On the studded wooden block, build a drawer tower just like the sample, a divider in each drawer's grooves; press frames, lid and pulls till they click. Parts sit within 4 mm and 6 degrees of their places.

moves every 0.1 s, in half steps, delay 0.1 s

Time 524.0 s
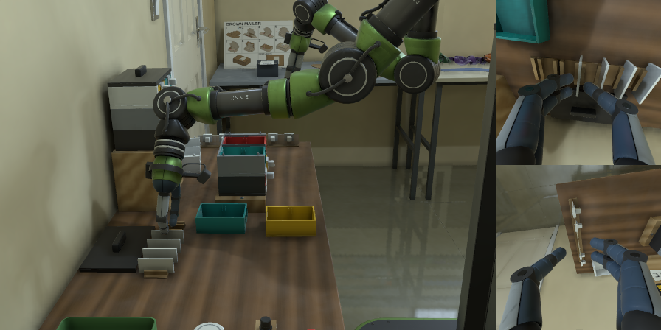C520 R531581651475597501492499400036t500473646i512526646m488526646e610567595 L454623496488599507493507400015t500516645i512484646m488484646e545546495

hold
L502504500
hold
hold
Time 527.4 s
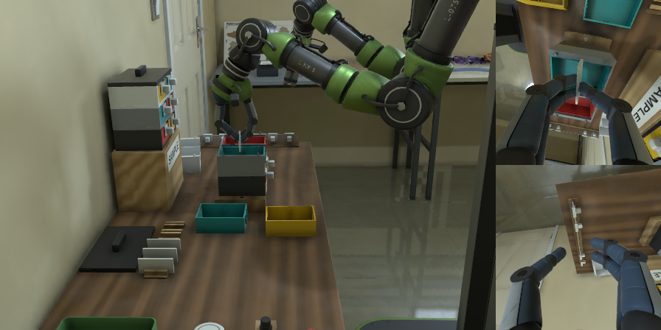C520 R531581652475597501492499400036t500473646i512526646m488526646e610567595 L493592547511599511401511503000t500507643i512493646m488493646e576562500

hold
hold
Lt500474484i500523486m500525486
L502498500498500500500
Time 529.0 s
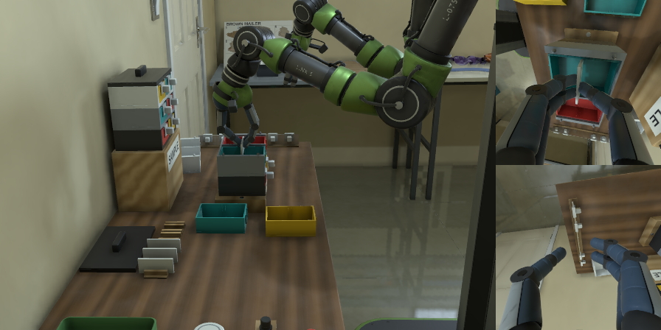C520 R531581652475597501492499400036t500473646i512526646m488526646e610567595 L494596549515598511401514509000t500507643i512493645m488493646e575561501

L496502499
hold
L500502498
L504504497
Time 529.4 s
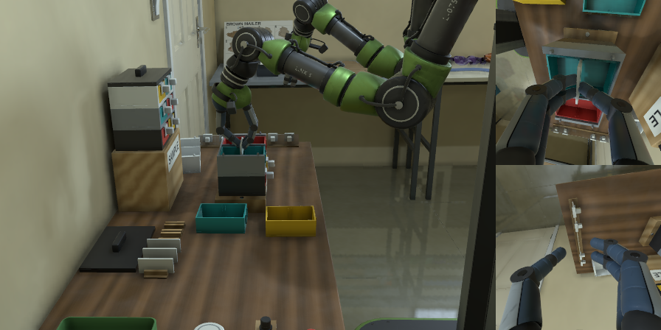C520 R531581652475597501492499400036t500473646i512526646m488526646e610567595 L494596549516598511402514510000t500507643i512492645m488493646e575561501

hold
L504504499
hold
hold
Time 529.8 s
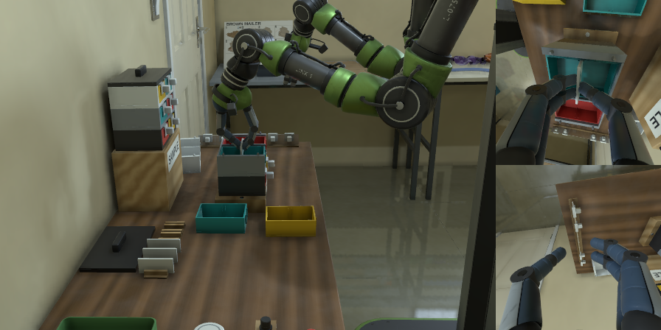C520 R531581652475597501492499400036t500473646i512526646m488526646e610567596 L494597549515598511401514509000t500507643i512493645m488493646e576561501

hold
L502508498
L502516498
L502526498
L502528498
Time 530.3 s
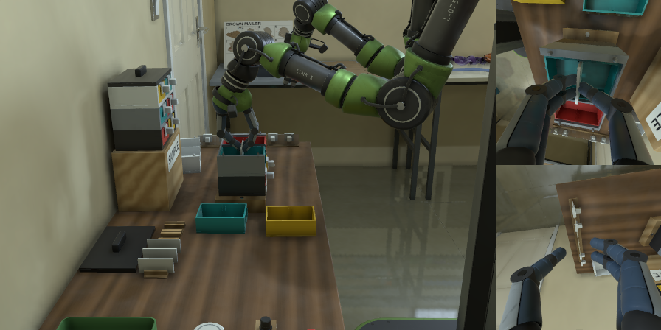C520 R531581652475597501492499400036t500473646i512526646m488526646e610567595 L494599549515598511401514510000t500507643i512493645m488493646e576562500

L502528498
L502524498
hold
hold
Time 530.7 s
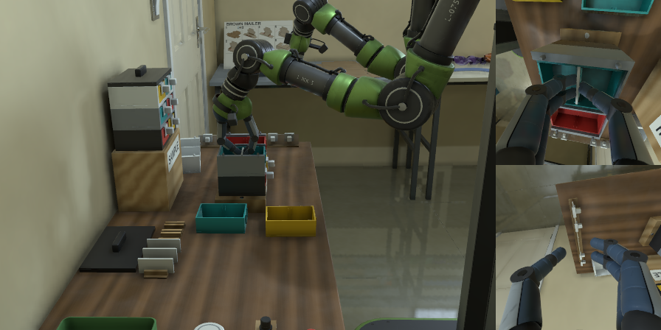C520 R531581652475597501492499400036t500473646i512526646m488526646e610567595 L494603549515598511402514510000t500507643i512493645m488493646e577562500

Lt500475485i500524486m500525485
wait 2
Lt500487494i500513494m500514494
L502500500t500499500i500501500m500500501
Lt500501500i500499500m500499500
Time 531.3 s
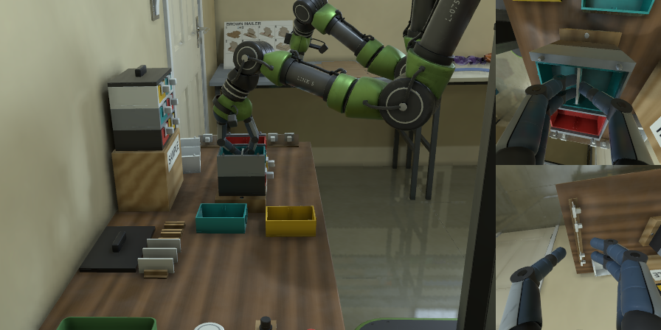C520 R531581652475597501492499400036t500473646i512526646m488526646e610567595 L494603549515598511401514510000t500508644i512492646m488492647e577562500

Lt500502500i500498500m500497500
L502500500t500503499i500497499m500497499
L502492500t500504500i500497500m500497500
L502464498t500503500i500497500
L499438494500496500500t500503501i500497501m500496500
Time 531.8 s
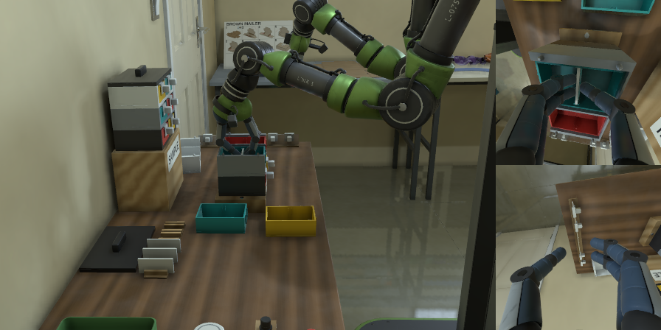C520 R530581652475597501492499400036t500473646i512526646m488526646e610567596 L494603549515598511402514509006t500511644i512489645m488489646e577562500

L483426470498476502500t500503501
L465434441496454503500i500498500m500497500
L446462411496438503500t500502501i500498500
L435492393494430501500
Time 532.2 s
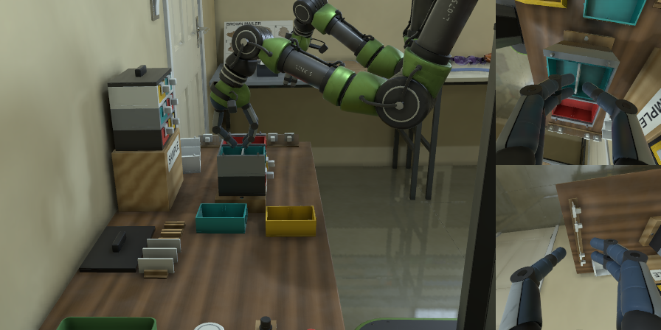C520 R531581652475597501492499400036t500473646i512526646m488526646e610567595 L492594546513598512401513499012t500515645i512486646m488485646e575561500

L429512383494426501500
L427522382492424501500t500501500
L427526380492424501500
L427530380490424502500
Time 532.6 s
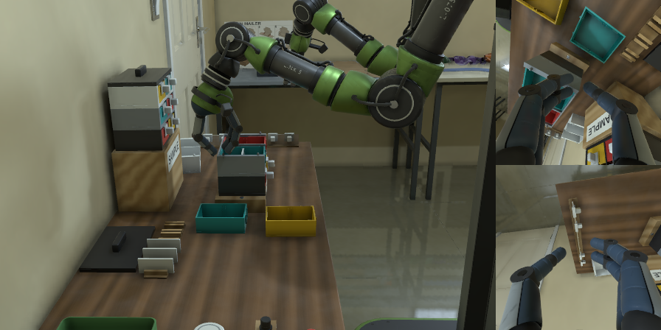C520 R531581652475597501492499400036t500473646i512526646m488526646e610567595 L480594529508599514409513461015t500516645i512485646m488485646e570560498

L427532380492424499500
L429536381492424499500
L429542383492424499500
L430548387492424499500
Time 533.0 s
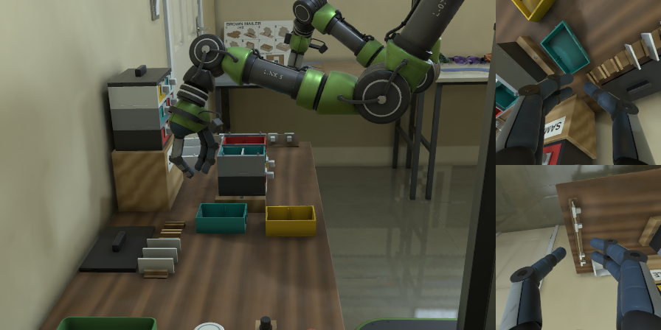C520 R531581652475597501492499400036t500473646i512526646m488526646e610567595 L468599510504599512433511427015t500517645i512485646m488485646e561556496

L435562395491424497500
L443574406493426497500
L458580428493434497500
L472578452495444497500
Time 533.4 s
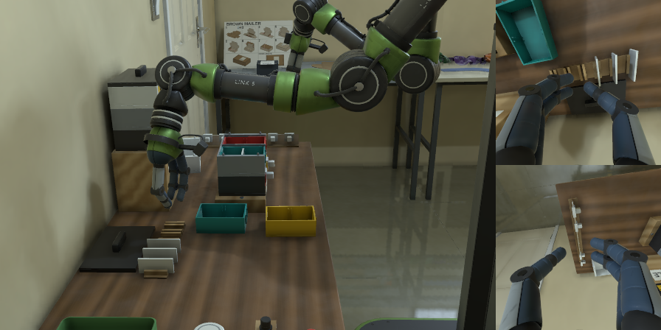C520 R531581651475597501492499400036t500473646i512526646m488526646e610567595 L457609493501600509468509406015t500517645i512485646m488485646e548549493

L488556474496462499500
hold
L501510496
hold
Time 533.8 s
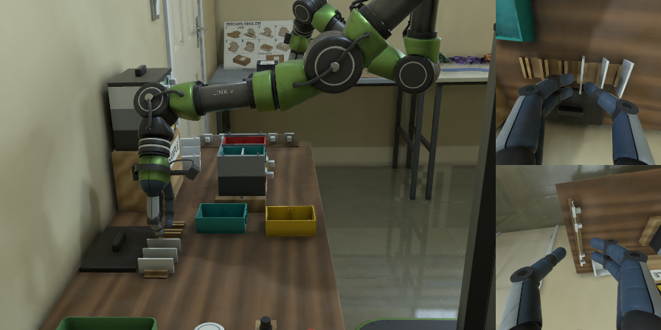C520 R530581651475597501492499400036t500473646i512526646m488526646e610567595 L453619487500600507493507401015t500517645i512485646m488485646e538540492

hold
hold
L504510497
L505522495
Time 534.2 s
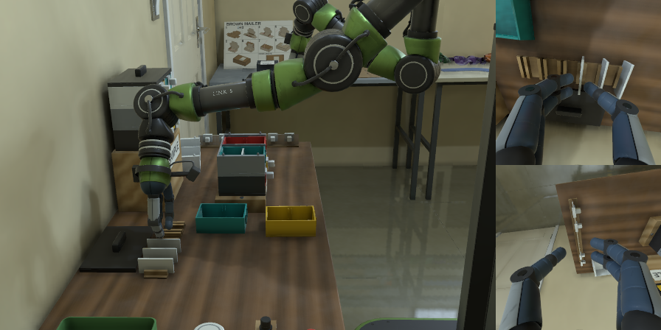C520 R531581651475597501492499400036t500473646i512526646m488526646e610567595 L453619487500600507494507400015t500517645i512485646m488485646e538540492

L505532495
L503534495
L504524497
L504514497
